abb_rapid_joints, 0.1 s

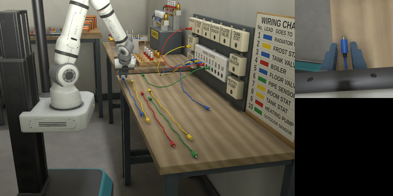R joints -36 13 136 67 34 -124, 319 327 29, -11 55 -83, 98 19 0, 23. Torso joints 333. Base. Camera 417 -1463 526, 2 94 -33, 100 -2 0
MoveAbsJ [-35.7,13.3,136.2,67.3,33.8,-123.8], vmax, fine, tool0;
g_MoveTo 23.4;
Set_torso [332.6];
Set_base [0.0,0.0,0.0];

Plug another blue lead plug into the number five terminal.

MoveAbsJ [-35.7,14.9,136.6,70.1,33.1,-127.2], vmax, fine, tool0;
Set_base [0.2,0.0,0.0];
